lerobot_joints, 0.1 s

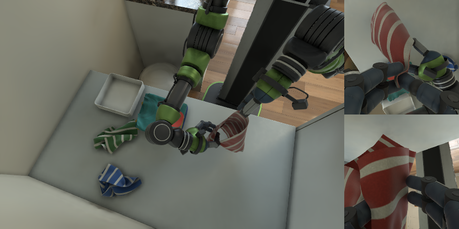R joints 1 22 66 63 -103 141, 483 -81 172, -67 41 -62, -47 -88 -7, 12, tips 0 -15 145, 12 14 146, -12 14 147. L joints -38 5 134 -14 -84 -162, 457 -35 359, 23 -18 -96, 93 -26 27, 0, tips 0 2 140, 12 -6 144, -12 -4 144. Torso joints 768. Base. Camera 709 -109 831, -32 -20 -93, -43 90 -5
{"right_j1.pos": 1.5, "right_j2.pos": 22.2, "right_j3.pos": 65.6, "right_j4.pos": 63.4, "right_j5.pos": -102.6, "right_j6.pos": 141.3, "right_grip.pos": 9, "right_thumb_x.pos": 0.0, "right_thumb_y.pos": -15.1, "right_thumb_z.pos": 145.3, "right_index_x.pos": 11.5, "right_index_y.pos": 13.6, "right_index_z.pos": 146.3, "right_middle_x.pos": -11.5, "right_middle_y.pos": 13.7, "right_middle_z.pos": 146.6, "left_j1.pos": -37.6, "left_j2.pos": 5.0, "left_j3.pos": 134.1, "left_j4.pos": -13.5, "left_j5.pos": -84.0, "left_j6.pos": -162.3, "left_grip.pos": 0, "left_thumb_x.pos": 0.0, "left_thumb_y.pos": 2.1, "left_thumb_z.pos": 140.3, "left_index_x.pos": 11.5, "left_index_y.pos": -6.0, "left_index_z.pos": 144.4, "left_middle_x.pos": -11.5, "left_middle_y.pos": -4.1, "left_middle_z.pos": 144.4, "t1.pos": 768.0, "forward.pos": 0.0, "left.pos": 0.0, "turn_left.pos": 0.0}

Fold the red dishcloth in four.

{"right_j1.pos": 1.4, "right_j2.pos": 22.2, "right_j3.pos": 65.7, "right_j4.pos": 63.4, "right_j5.pos": -102.6, "right_j6.pos": 141.3, "right_grip.pos": 10, "right_thumb_x.pos": 0.0, "right_thumb_y.pos": -15.2, "right_thumb_z.pos": 145.2, "right_index_x.pos": 11.5, "right_index_y.pos": 14.3, "right_index_z.pos": 146.1, "right_middle_x.pos": -11.5, "right_middle_y.pos": 13.8, "right_middle_z.pos": 146.7, "left_j1.pos": -37.6, "left_j2.pos": 5.0, "left_j3.pos": 134.1, "left_j4.pos": -13.5, "left_j5.pos": -84.0, "left_j6.pos": -162.3, "left_grip.pos": 0, "left_thumb_x.pos": 0.0, "left_thumb_y.pos": -15.5, "left_thumb_z.pos": 129.4, "left_index_x.pos": 11.5, "left_index_y.pos": 11.1, "left_index_z.pos": 135.3, "left_middle_x.pos": -11.5, "left_middle_y.pos": 12.6, "left_middle_z.pos": 135.7, "t1.pos": 768.1, "forward.pos": 0.2, "left.pos": 0.0, "turn_left.pos": 0.0}
